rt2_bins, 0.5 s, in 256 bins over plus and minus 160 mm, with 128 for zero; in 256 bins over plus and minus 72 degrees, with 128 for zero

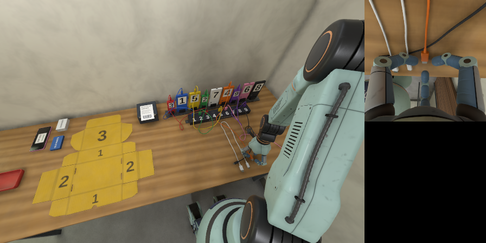R 216 -236 800, -18 -1 -98, -45 -89 9, 31, tips 0 -24 134, 20 11 133, -20 12 133. Base. Camera 43 192 1509, 56 -14 -82, -24 -97 0

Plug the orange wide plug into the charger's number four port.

0 128 128 142 128 128 128 206 128 129 127 128 128 128 128 128 128 128 128 128
